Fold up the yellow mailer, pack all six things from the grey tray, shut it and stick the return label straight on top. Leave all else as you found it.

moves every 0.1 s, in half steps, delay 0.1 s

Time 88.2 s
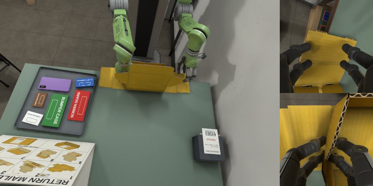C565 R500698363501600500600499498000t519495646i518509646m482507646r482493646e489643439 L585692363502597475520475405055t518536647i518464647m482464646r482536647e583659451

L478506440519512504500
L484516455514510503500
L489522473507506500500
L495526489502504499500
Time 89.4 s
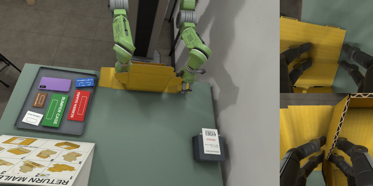C565 R499698363501600500600499498000t519495646i518509646m482507646r482493646e489643439 L581697353499599487513487402055t518536647i518465645m482464646r482536647e582654435

R508496504 Li500499502
R518496502 Li500499502
R526498502
R529502500 Li500498502
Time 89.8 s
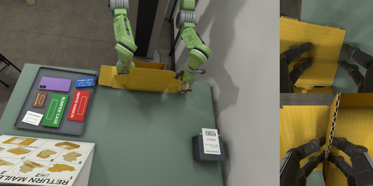C565 R502697363500600500600500497000t518494646i518508646m482507646r482492646e490643439 L581697352500599487513487402055t518536647i518464646m482464647r482536647e582654435

R529504500
R527506501
R523508501
R517510500
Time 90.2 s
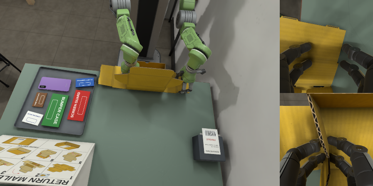C565 R507698363500600500600500497000t518494646i518508646m482506646r482492646e492642438 L581697352500599487513487402055t518536647i518464646m482464647r482536647e582654435

R513514501
R510518500
R508520502 Li500497502
R508520502 Li500496502
